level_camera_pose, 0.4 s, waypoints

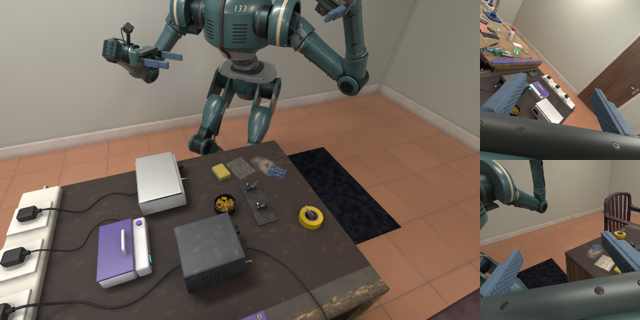R -219 306 825, 98 7 -18, -17 -14 -98, 110. L 174 109 672, -64 9 -76, -72 -39 57, 90. Camera 574, 2 67 74, 100 -2 0
R445577456598507482483486402110 L543527418436509424428461557090

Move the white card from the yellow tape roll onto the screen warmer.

R433575453587512452452494412110 L544545397451524416415465539044
